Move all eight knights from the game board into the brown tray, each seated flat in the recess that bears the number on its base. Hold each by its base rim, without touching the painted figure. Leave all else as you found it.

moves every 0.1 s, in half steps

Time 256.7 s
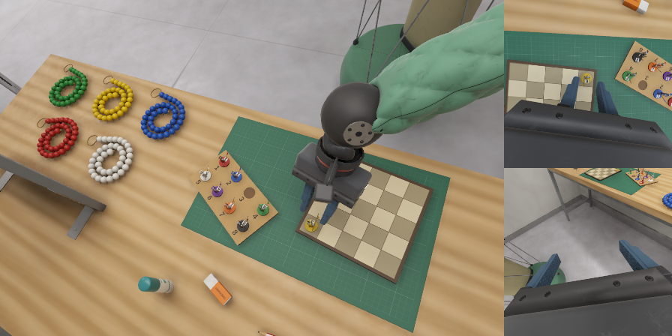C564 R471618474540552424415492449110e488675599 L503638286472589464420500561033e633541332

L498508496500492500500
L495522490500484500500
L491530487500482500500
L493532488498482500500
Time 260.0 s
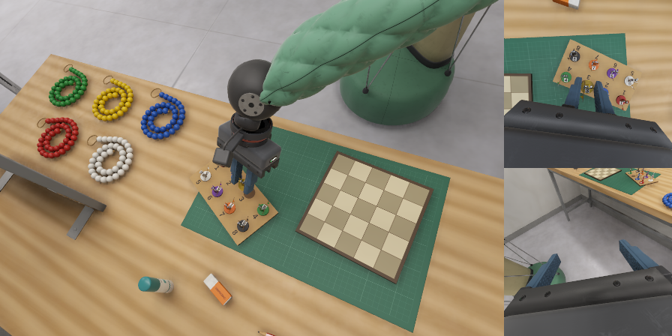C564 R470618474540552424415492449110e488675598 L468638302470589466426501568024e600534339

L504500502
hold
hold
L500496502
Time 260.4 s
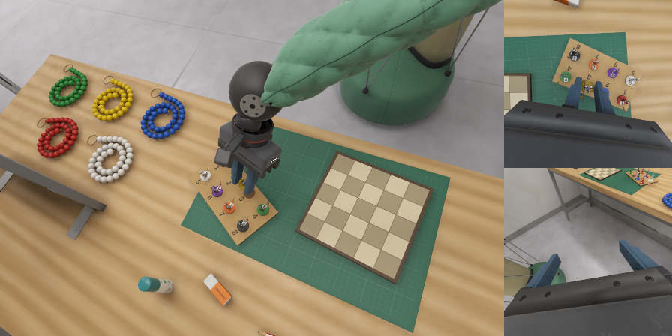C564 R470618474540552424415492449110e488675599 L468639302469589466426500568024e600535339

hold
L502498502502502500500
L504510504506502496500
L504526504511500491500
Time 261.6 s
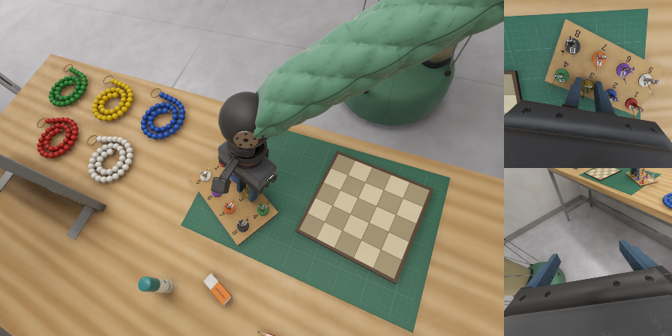C564 R471618474540552424415492449110e488675599 L469650302480596479427500568024e593542338

L500496502481500517500
L502496502479500519509
L502496502485500513500
hold
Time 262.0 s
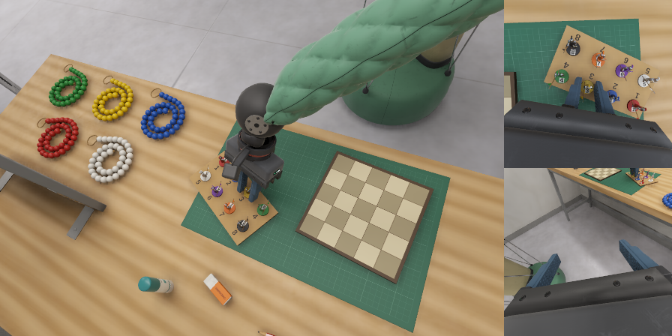C564 R471618474540552424415492449110e488675599 L468650302469589467427500568027e595537339

hold
hold
hold
hold
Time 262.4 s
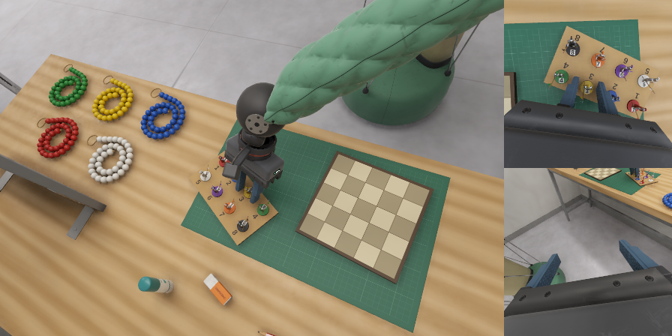C564 R471618474540552424415492449110e488675598 L468650302469589467427500568033e595537339

L504470504e496508498
L505444508
L509416515498500502500
L513404523498500504540
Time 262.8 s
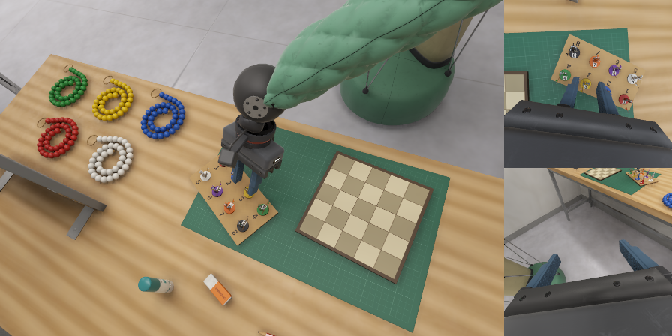C564 R471618474540552424415492449110e488675599 L469638304468589466427500568033e599534339

L511406543494500506540
L509422557492500507540
L504446558492500505540
L505468546496500504500
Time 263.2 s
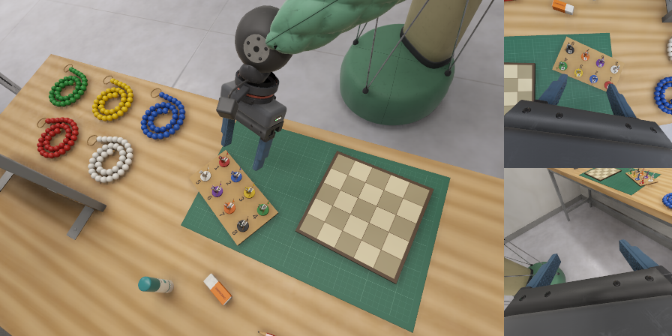C564 R471618474540552424415492449110e488675599 L471625314464585461427500568085e606525343

L502484528498500502500
hold
hold
L502496502
hold
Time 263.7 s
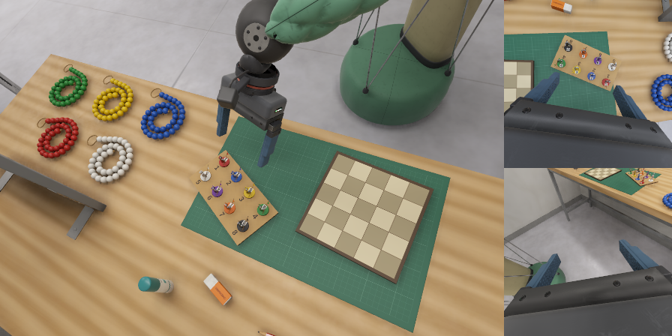C564 R471618474540552425415492449110e487675598 L471624316464585461427500568100e606523344

hold
hold
hold
hold
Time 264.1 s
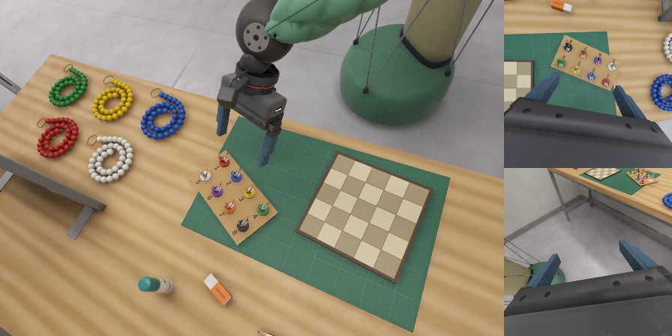C564 R471618474540552424415492449110e488675598 L471624316464585461427500568100e606523344

hold
hold
hold
hold
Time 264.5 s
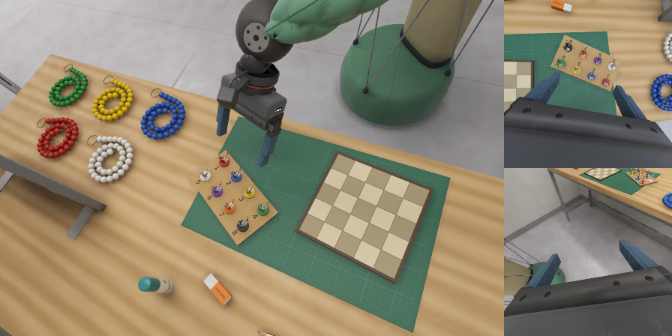C564 R471618474540552424415492449110e488675598 L471624316464585461427500568100e606523344

done
